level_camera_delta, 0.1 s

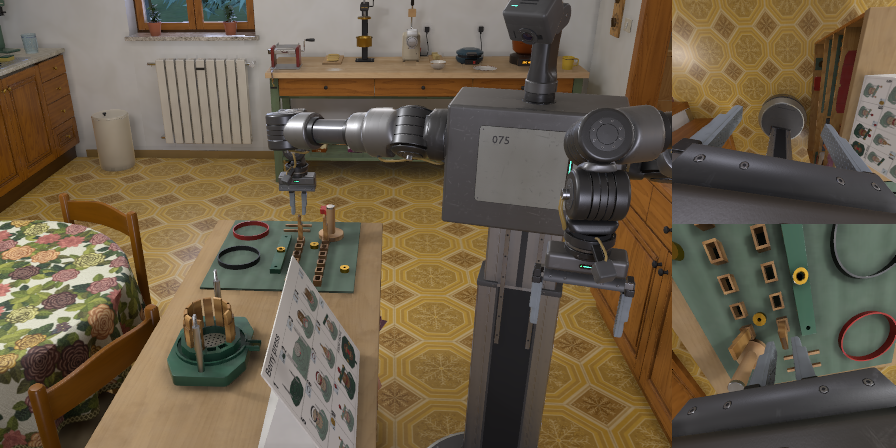R -131 805 1834, 0 100 0, -100 0 9, 22. L 358 553 824, 0 100 0, -94 0 33, 110. Base. Camera 932, -1 42 91, 100 2 0

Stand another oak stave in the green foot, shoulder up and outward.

R500502500500499500500 L500500500 B500500500
